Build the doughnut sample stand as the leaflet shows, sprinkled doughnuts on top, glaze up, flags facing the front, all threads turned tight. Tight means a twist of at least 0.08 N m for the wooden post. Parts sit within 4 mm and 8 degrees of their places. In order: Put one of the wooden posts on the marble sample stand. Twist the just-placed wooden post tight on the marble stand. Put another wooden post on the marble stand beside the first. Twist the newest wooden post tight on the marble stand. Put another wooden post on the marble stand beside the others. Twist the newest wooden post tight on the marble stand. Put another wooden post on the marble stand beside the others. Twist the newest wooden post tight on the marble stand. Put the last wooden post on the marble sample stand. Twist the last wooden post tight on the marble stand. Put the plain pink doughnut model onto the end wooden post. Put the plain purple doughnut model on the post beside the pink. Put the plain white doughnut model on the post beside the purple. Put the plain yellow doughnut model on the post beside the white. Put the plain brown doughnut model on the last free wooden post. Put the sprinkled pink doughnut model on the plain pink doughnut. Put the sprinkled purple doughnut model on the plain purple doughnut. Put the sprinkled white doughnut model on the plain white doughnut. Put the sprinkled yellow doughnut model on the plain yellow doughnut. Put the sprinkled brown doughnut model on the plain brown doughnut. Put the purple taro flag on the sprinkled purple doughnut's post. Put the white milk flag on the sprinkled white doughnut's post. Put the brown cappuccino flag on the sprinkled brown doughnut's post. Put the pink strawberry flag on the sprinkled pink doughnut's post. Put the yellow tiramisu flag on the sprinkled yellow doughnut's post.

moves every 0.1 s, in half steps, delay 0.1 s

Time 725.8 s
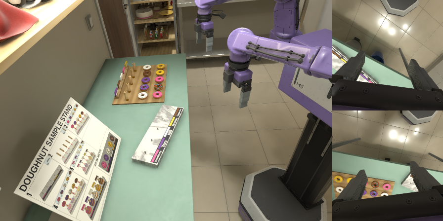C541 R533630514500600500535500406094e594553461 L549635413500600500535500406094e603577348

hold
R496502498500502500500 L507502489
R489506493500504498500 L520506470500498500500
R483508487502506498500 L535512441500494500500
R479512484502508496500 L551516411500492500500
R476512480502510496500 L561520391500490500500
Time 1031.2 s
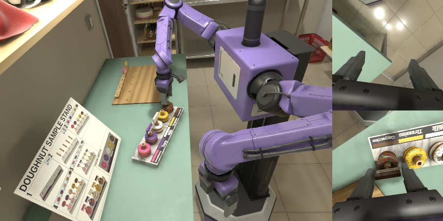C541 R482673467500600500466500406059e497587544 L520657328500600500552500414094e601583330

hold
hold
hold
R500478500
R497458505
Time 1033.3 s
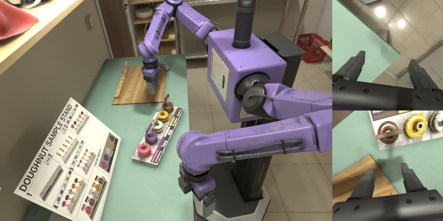C541 R465664478499600500461500408058e496587553 L501657329500600500548500412094e587583328

B541499477
B525499487
R513494500 L515496499
hold
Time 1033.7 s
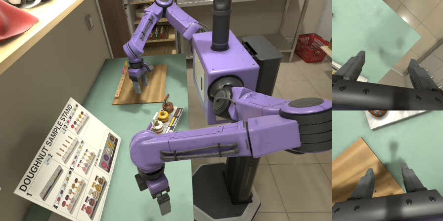C541 R451665483500600500456500410058e486587556 L478657332501600500542499409094e561583325

hold
hold
hold
hold
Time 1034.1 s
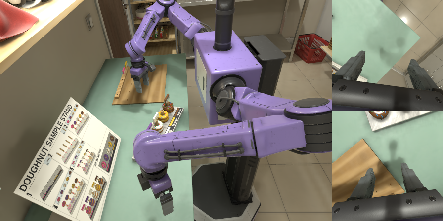C541 R452664483500600500456500410058e487587557 L480657331500600500542500409094e561583325

hold
hold
hold
L500500500
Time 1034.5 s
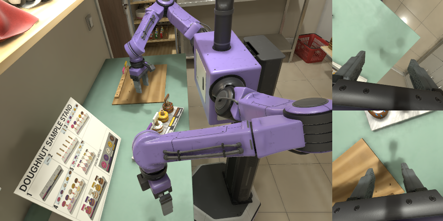C541 R452664483500600500456500410058e486587556 L480657331500600500542500409094e561583325

hold
hold
hold
R491502522500498500506
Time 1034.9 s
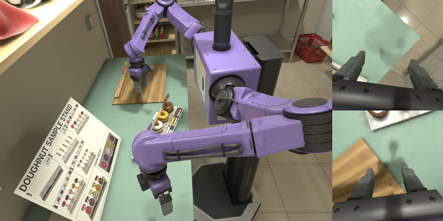C541 R452664483500600500456500410058e486587556 L480657331500600500542500409094e561583325

R477506546500494500500
R459510579500490500500
R447514605500486500500e541552560
R438516624500484500500e546560561
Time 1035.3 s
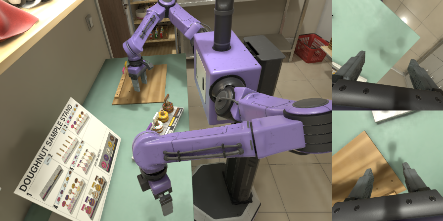C541 R448665490500600500459500409064e489589560 L480657331500600500542500409094e561583325

R437518631500482500500e546562556
R435520634502482499500e543554547
R435520634503482501500e537548536
R433518634503482501500e530542528
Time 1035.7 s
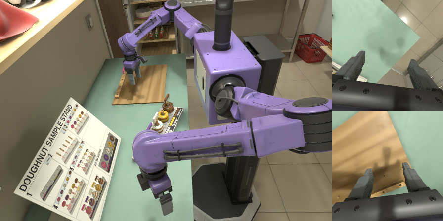C541 R439668511500600499468499405064e496599569 L480657331500600500542500409094e561583325

R433518634503482501500
R433518634503482501500
R433518634500482500500
R433518634500482500500
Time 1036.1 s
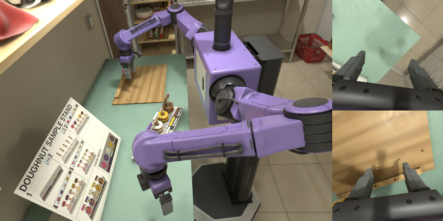C541 R428671532500600499478499403064e501605573 L480657331500600500542500409094e561583325

R432516635501482502500
R431516633503482501500
R433518632503482501500e470508485
R437520625503482501500
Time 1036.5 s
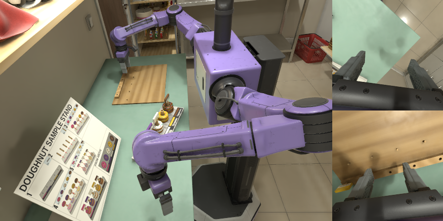C541 R418674553500600499487499401064e500606573 L480657331500600500542500409094e561583325

R443522614503484501500
R457530584501488502500
R472534554
R486528526
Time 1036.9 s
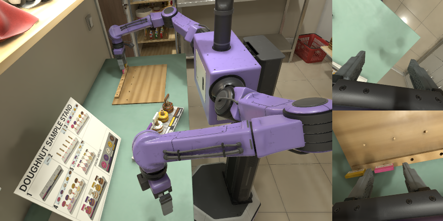C541 R410678570501600499496499400064e493607569 L480657331500600500542500409094e561583325

R492516509
hold
hold
hold
hold
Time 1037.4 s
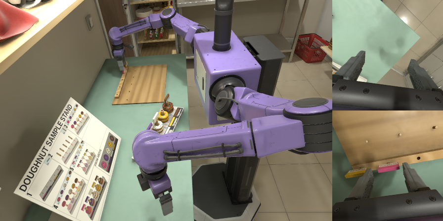C541 R409681572500600499496499400064e491608568 L480657331500600500542500409094e561583325

R497514499
R497528497502498499500
R497540497
R497540497
